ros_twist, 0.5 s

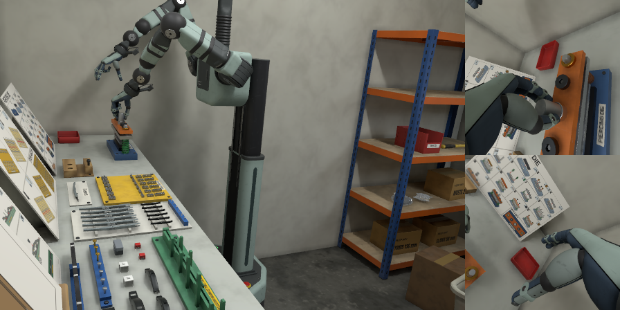R 494 -199 297, 0 0 -100, 99 10 0, 81, tips 13 -11 103, 20 89 104, 5 90 105, -9 34 56. L 464 -59 155, 0 0 -100, -77 64 0, 18, tips 13 -22 104, 20 -52 106, 6 -53 106, -9 -35 47. Base. Camera 733 1627 470, -41 -87 -26, -91 41 8

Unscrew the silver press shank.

right_twist: {linear: {x: 0.000, y: -0.001, z: 0.000}, angular: {x: 0.00, y: 0.00, z: 0.00}}
right_gripper: {position: 0.081}
right_thumb: {thumb_x: 0.000, thumb_y: 0.000, thumb_z: 0.000}
right_index: {index_x: 0.000, index_y: 0.000, index_z: 0.000}
right_middle: {middle_x: 0.000, middle_y: 0.000, middle_z: 0.000}
right_ring: {ring_x: 0.000, ring_y: 0.000, ring_z: 0.000}
left_twist: {linear: {x: -0.001, y: 0.002, z: 0.000}, angular: {x: -0.01, y: 0.01, z: 1.98}}
left_gripper: {position: 0.003}
left_thumb: {thumb_x: 0.000, thumb_y: 0.000, thumb_z: 0.000}
left_index: {index_x: 0.000, index_y: 0.000, index_z: 0.000}
left_middle: {middle_x: 0.000, middle_y: 0.000, middle_z: 0.000}
left_ring: {ring_x: 0.000, ring_y: 0.000, ring_z: 0.000}
cmd_vel: {linear: {x: 0.000, y: 0.000}, angular: {z: 0.000}}
